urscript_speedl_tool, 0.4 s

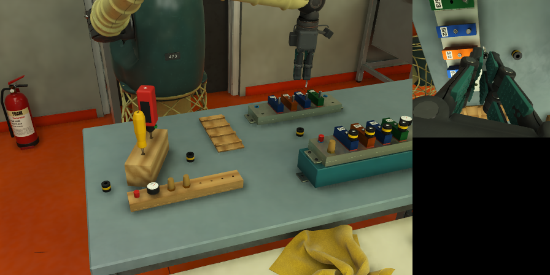R 294 510 1217, 0 100 0, -8 0 -100, 8. Base. Camera 677, -1 52 85, 100 2 0

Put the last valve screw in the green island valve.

speedl(in_tool([0.103, -0.138, 0.054, 0.00, 0.00, -0.75]), a=5)
rq_move(255)
set_base([0.000, 0.000, 0.000])
